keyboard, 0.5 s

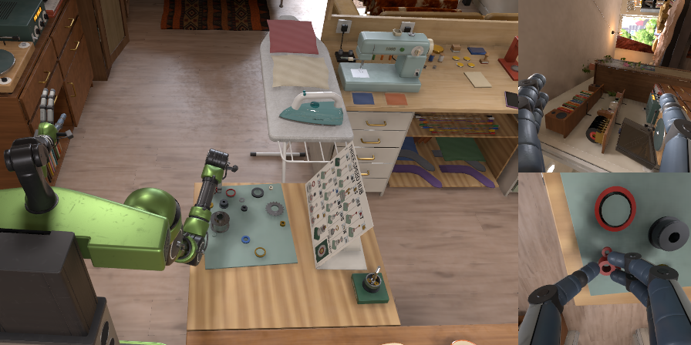R -80 1418 1294, 0 100 0, 9 0 -100, 10, tips 0 -14 145, 12 12 146, -12 13 146. L -628 1028 1281, 3 -32 95, 1 95 32, 126, tips 0 75 145, 12 -74 147, -12 -74 147. Base. Camera 2203, 5 71 70, 100 -7 0

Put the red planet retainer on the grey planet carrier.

R> d26 r74 s32 e5 x10
